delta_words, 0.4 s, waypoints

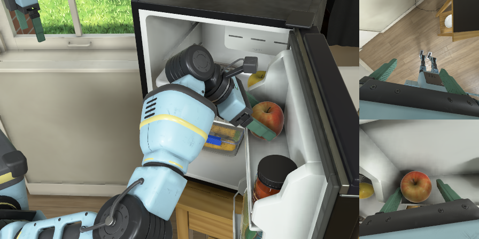R 154 511 628, 73 68 6, 8 0 -100, 87. L -456 476 1038, 0 100 0, 66 0 -75, 110. Camera 1906, -3 62 78, 100 4 0

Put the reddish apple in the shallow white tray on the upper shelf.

R right 13 down 12 tipaway 0 close 1 L right 0
